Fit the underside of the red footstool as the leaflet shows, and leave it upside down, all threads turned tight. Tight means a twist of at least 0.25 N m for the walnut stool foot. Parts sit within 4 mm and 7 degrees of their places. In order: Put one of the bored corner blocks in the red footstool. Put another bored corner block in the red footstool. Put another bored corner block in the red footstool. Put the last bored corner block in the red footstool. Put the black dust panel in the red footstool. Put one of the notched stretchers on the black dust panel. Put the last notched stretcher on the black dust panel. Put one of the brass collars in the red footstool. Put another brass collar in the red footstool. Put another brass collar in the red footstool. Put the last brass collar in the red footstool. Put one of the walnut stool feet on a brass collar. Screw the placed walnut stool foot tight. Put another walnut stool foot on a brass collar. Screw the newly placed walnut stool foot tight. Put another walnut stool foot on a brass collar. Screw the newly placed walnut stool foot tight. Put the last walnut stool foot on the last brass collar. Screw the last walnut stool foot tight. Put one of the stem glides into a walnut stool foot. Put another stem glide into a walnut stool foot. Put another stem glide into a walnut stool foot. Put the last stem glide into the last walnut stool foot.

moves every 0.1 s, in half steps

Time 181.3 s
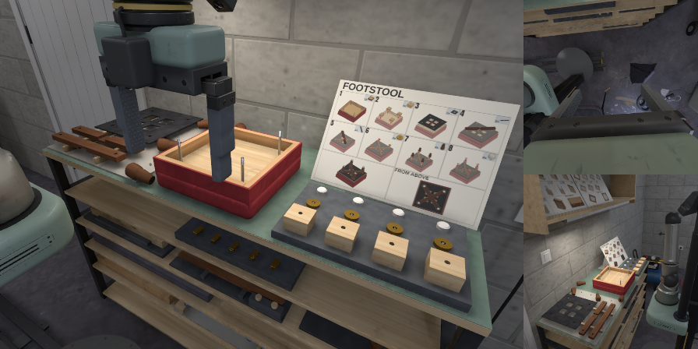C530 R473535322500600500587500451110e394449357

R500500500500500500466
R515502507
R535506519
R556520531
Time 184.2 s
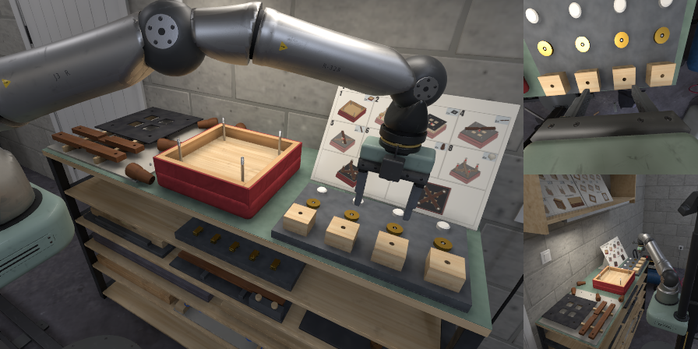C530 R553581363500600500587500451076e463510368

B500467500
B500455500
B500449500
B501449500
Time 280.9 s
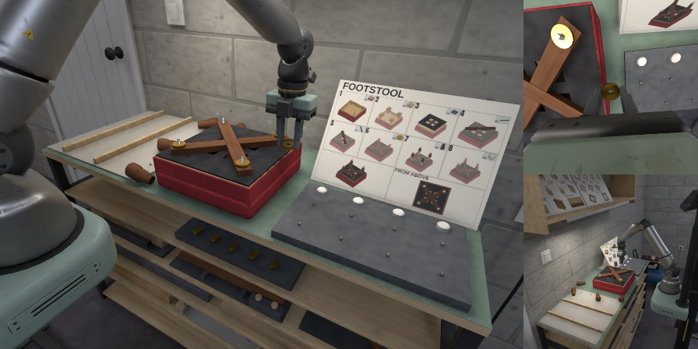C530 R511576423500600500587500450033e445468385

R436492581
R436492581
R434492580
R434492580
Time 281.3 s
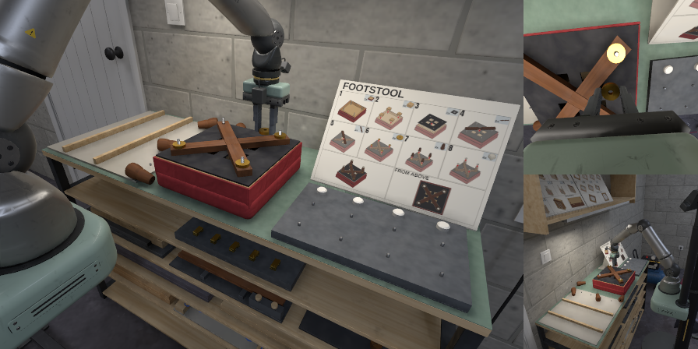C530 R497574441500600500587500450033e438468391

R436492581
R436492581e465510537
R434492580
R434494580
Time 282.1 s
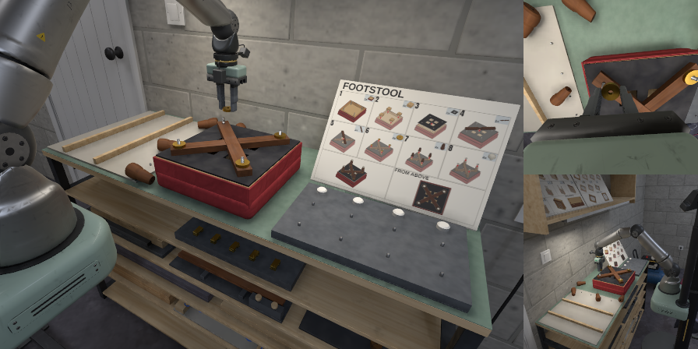C530 R470571475500600500587500450033e426474406

R484498519
R495500506
hold
hold
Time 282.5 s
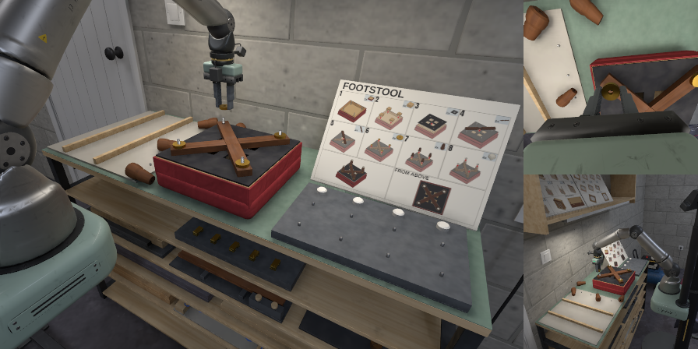C530 R468571478500600500587500450033e425475407

R496514489
R494528480
R496528485
R498522495
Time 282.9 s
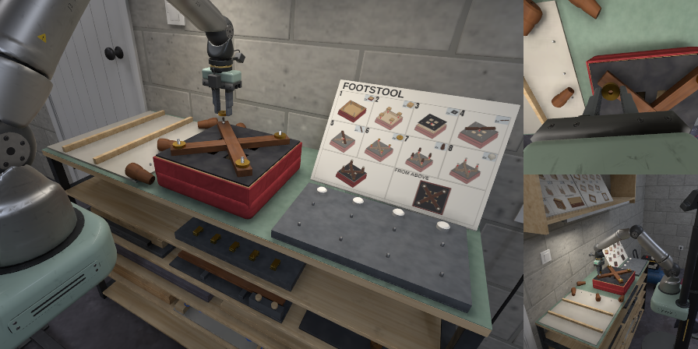C530 R467575475500600500587500450033e425474407

R498522499
R500522500
R500522500
R500522500
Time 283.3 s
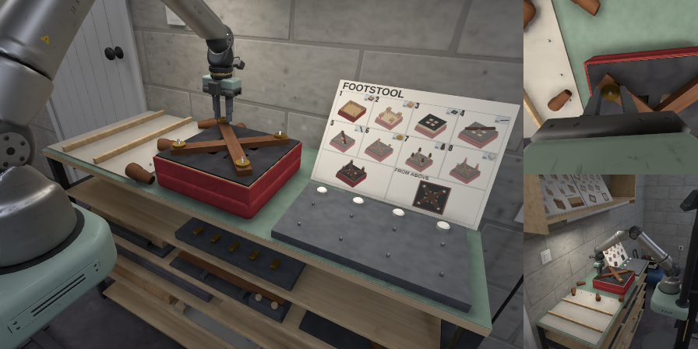C530 R467580475500600500587500450033e426476408

R500512500
hold
R500500500
hold
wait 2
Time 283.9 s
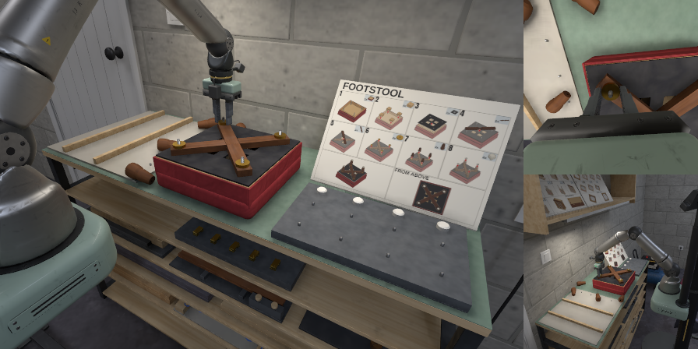C530 R467582475500600500587500450033e426477409

R500500500500500500521
hold
hold
hold
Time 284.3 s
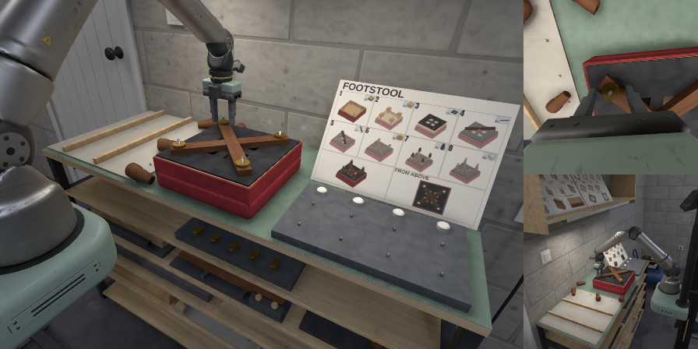C530 R467582475500600500587500450054e426477409

R500482500500498500500
R497450501500496500500
R488438503501480498500
R473454505503456499500
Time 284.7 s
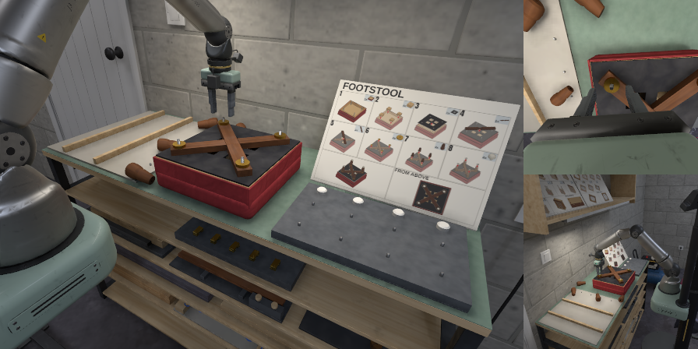C530 R466575475500600500589500454054e424473406

R461480508504440500500
R456502508507432499500
R453516507507430499500
R453520507506430501500
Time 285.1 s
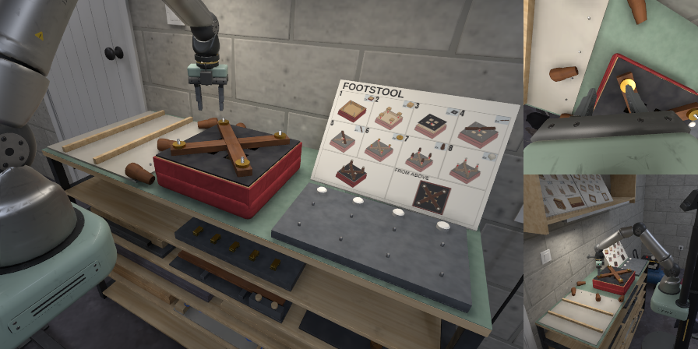C530 R456572477500600505600500506054e424469402

R452520509505430503500
R452520509505430503500
R453520507505430503500
R453520507505428504500
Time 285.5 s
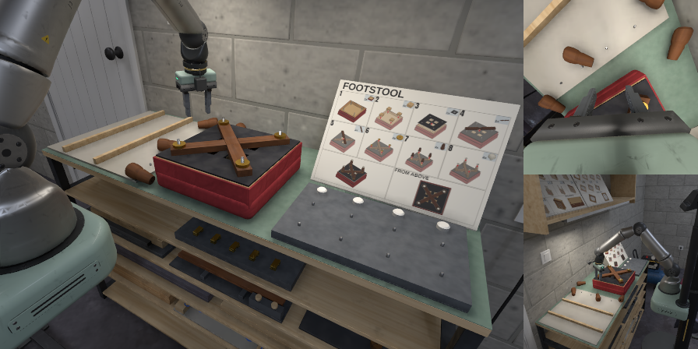C530 R445577479495600508582500557054e427470401

R452520509504428506500
R451520506504430506500
R452520504504430506500
R452518504504430506500
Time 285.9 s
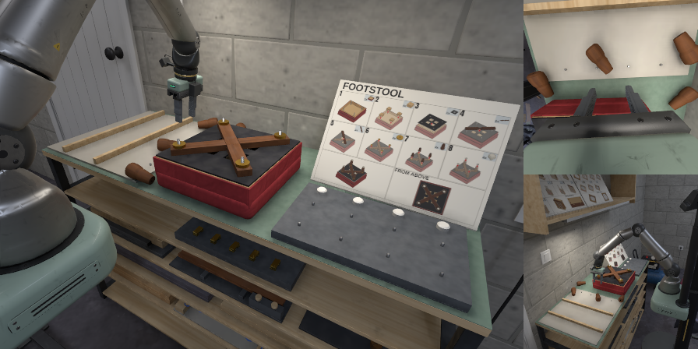C530 R434581480486599505539500592054e432473403

R454522505501432507500
R456526504501436507500e511528525
R468534503500452504500
R482538501501474503500
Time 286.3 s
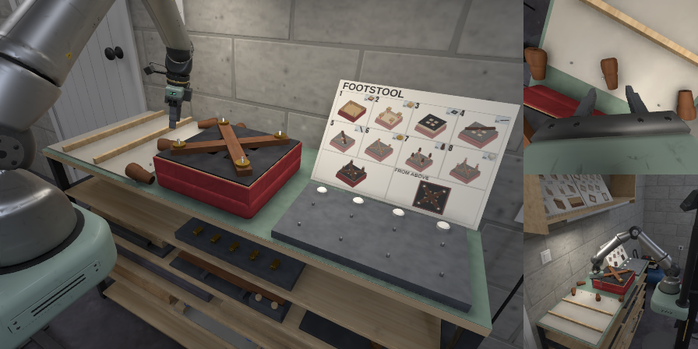C530 R425587481481598498493500600054e434479408

R494532499
R498516499
R499504502500500500500
R500500500
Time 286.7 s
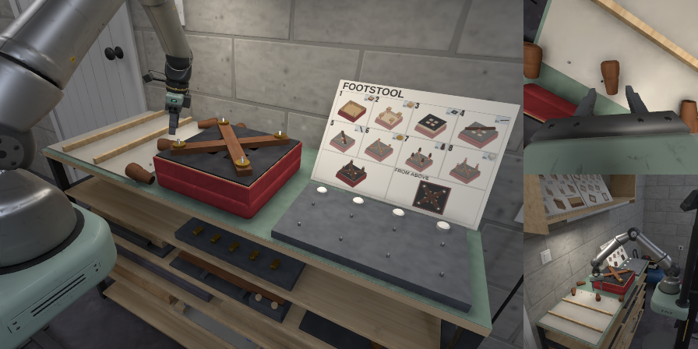C530 R424592481480598498489500599054e435481409

hold
R498514499
R497542501
R497558501
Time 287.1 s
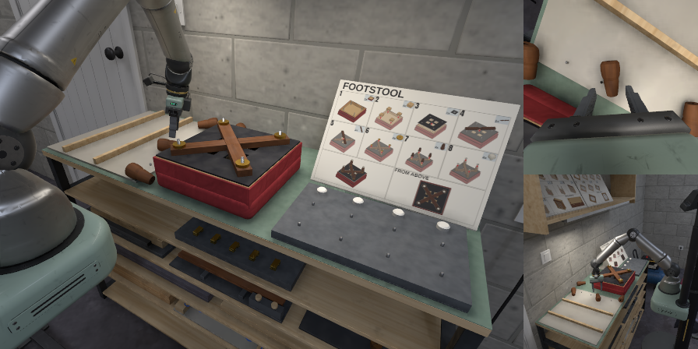C530 R424596481480598498489500599054e436483411

R497556501
R497546501
R497534501
R498520499
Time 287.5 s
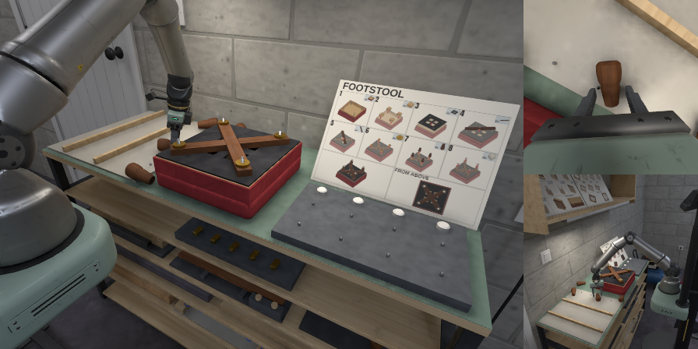C530 R423606482480598498489500599054e437489415

hold
R500502500
hold
hold
R500500500500500500460
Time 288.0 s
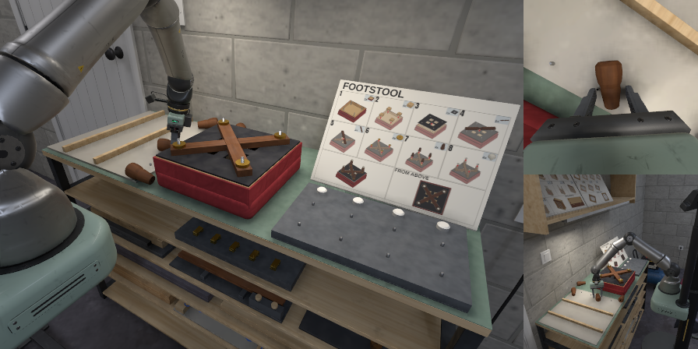C530 R423608482480598498489500599054e437490415

R500500500500500500460
R500500500500500500460
R500500500500500500490
R500480500500500500490
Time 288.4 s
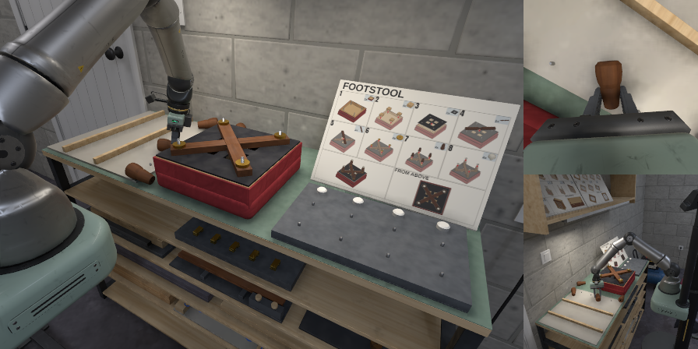C530 R423608482480598498489500599032e437490415

R500448500501500498490
R504420495500502496500
R509404491501504494500
R520400481501504487500
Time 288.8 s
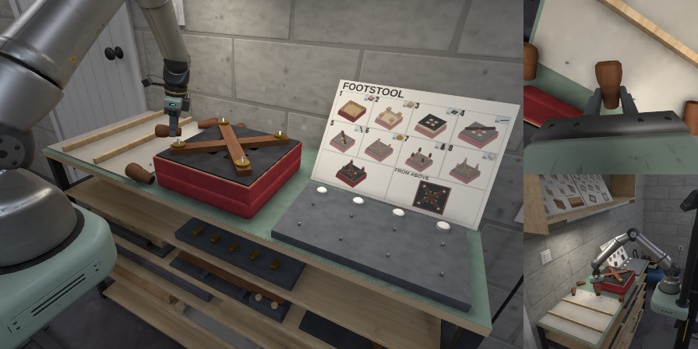C530 R424592481483599499491500600032e434480409

R532406469501508478500
R543418454501512470500
R556434440499514460500
R568452430499516451500
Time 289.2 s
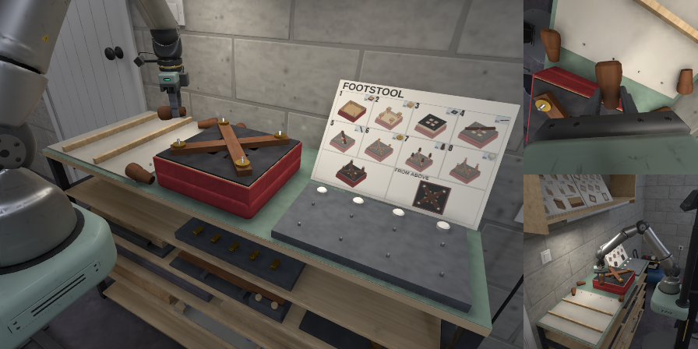C530 R432575472502600500498500600032e423464395

R576472423497520446500
R579482415495520445500
R580486414493520444500
R580486414491520443500
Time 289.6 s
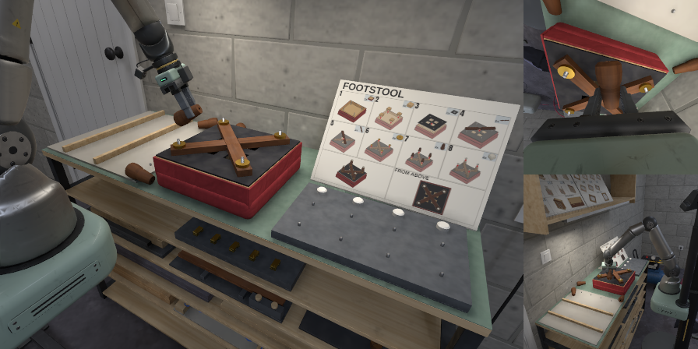C530 R451568452545589493515500599032e412458388

R578486413489520442500
R575484414487520443500
R574482411484520444500
R574482411481520445500
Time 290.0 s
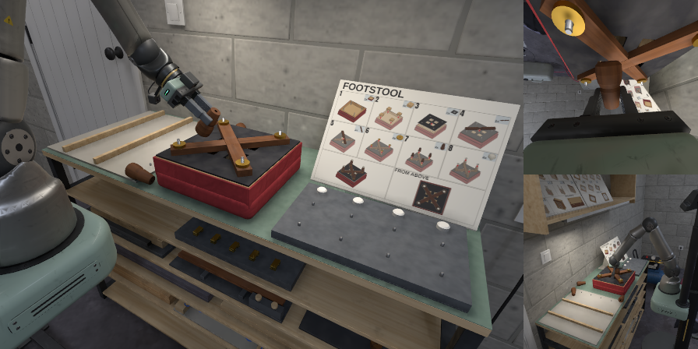C530 R467564432575561476530500595032e407459390

R572480412481520445500
R568480415480520449500
R562482419478520452500
R551486433479516459500
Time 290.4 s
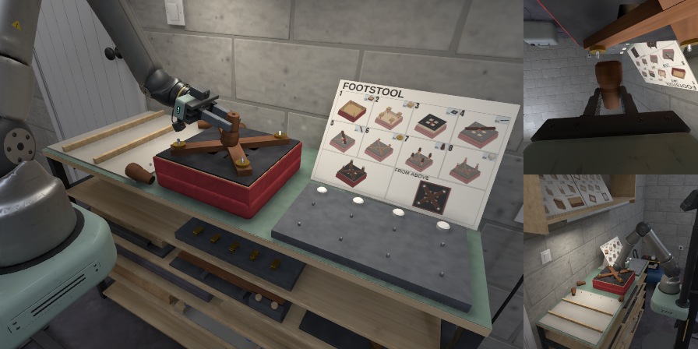C530 R483560413587525457544500590032e407466402

R534488454485510471500
R519492473492506483500
R507498490496502494500
hold
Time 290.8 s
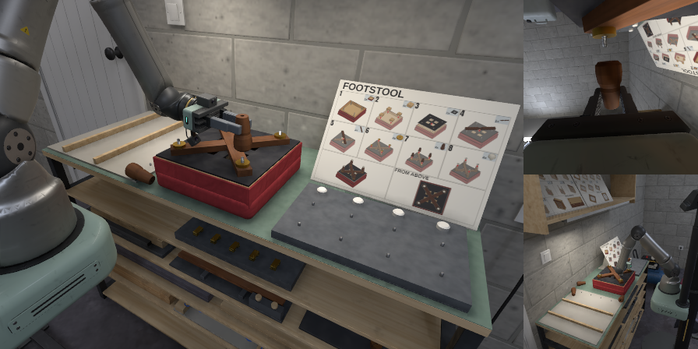C530 R487558406587509451549500587032e408471408

hold
R498512499499502502500
R499522497
R500522500499500502500
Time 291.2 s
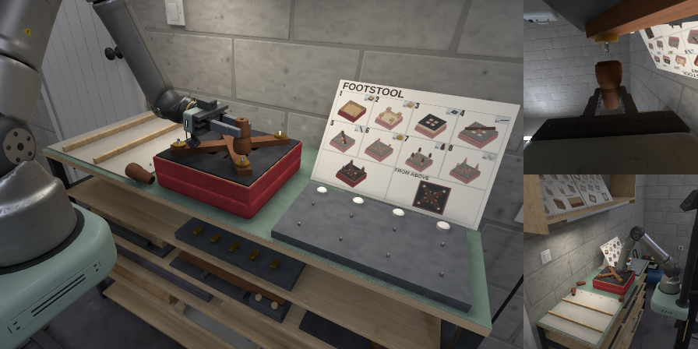C530 R487561406586509450550501587032e409473409

R500516500
R500514500
R500514500
R500512500
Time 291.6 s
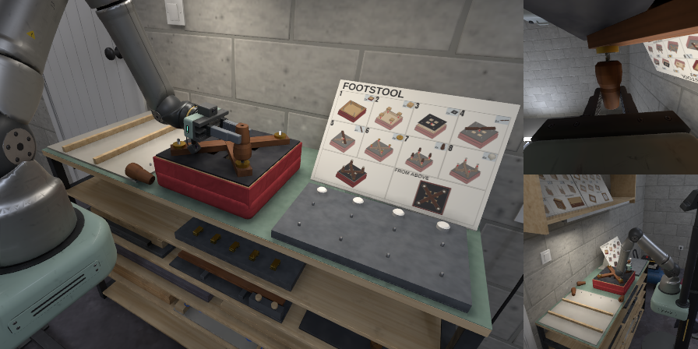C530 R487564406587509451549501587032e409475412

R500512500
R500508500
hold
hold
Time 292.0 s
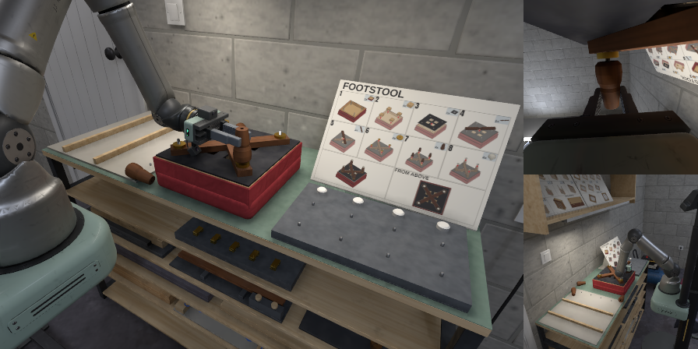C530 R487565406587509451549501587032e409477413

R501502498500500500516
hold
hold
R500500500
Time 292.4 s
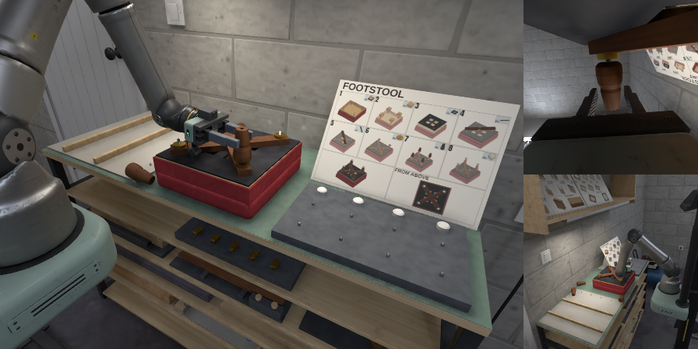C530 R487566406587509451549501587048e409477413

R500502500508500512500
R500504500518498533500
R501502498524496544500
R500504500525492547500
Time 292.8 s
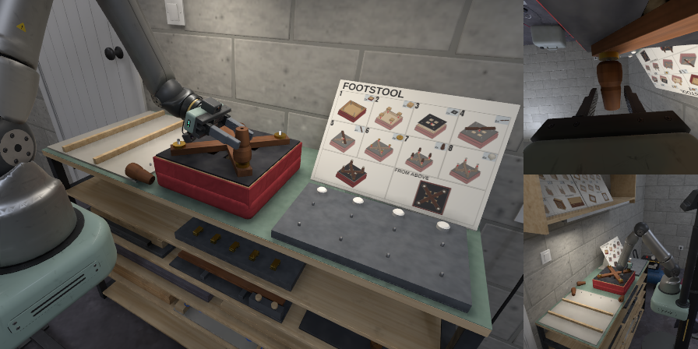C530 R487566406582537456547501588048e412467402

R499506502526488549500
R499504502523486550500
R499504502521484549500
R497506501520480551500
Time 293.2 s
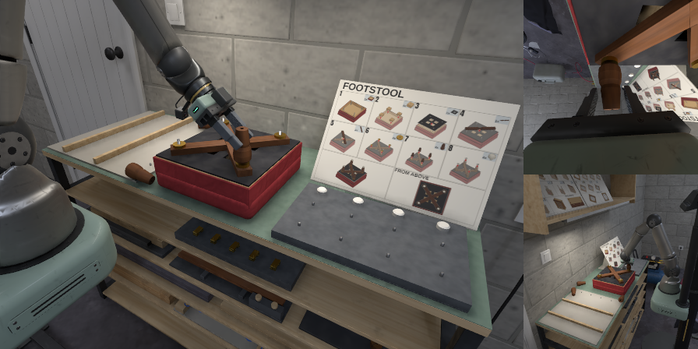C530 R487568406565571474536501593048e415455380

R497504501519476550500
R498502504515474549500
R498502504509472546500
R497502501508470545500
